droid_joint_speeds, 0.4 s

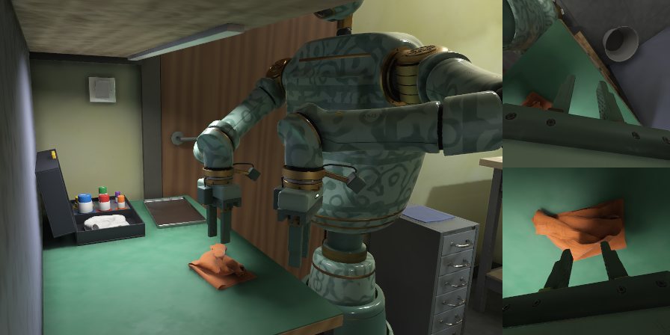R joints 54 8 -68 94 95 -128 112, 404 15 85, 0 3 -100, -11 99 3, 43. L joints 73 63 -84 123 105 -100 38, 377 271 133, 0 -1 -100, 80 60 0, 34. Torso joints 362. Base. Camera 764 761 404, -50 -85 -19, -86 50 3

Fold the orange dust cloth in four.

[-0.17, 0.19, 0.09, 0.05, -0.19, 0.17, -0.29, 0.61, 0.00, 0.00, 0.00, 0.00, 0.00, 0.00, 0.00, 0.69, 0.001, 0.000, 0.000, 0.000]
